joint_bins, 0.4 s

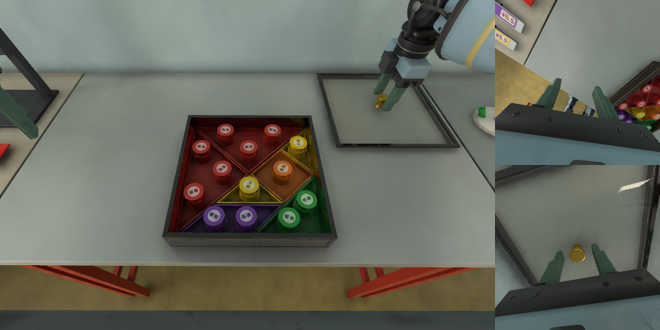R joints 125 29 -102 44 -80 84 -75, 687 -339 35, 0 0 -100, -100 0 0, 52. L joints 154 69 -105 117 -73 98 -107, 429 342 177, 0 -1 -100, 42 -91 1, 60. Torso joints 330. Base. Head 0 55. Camera 211 0 420, 58 0 -82, 0 -100 0

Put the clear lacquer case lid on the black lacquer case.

128 128 128 128 128 128 128 52 128 128 128 128 128 128 128 139 128 128 128 128 128 128
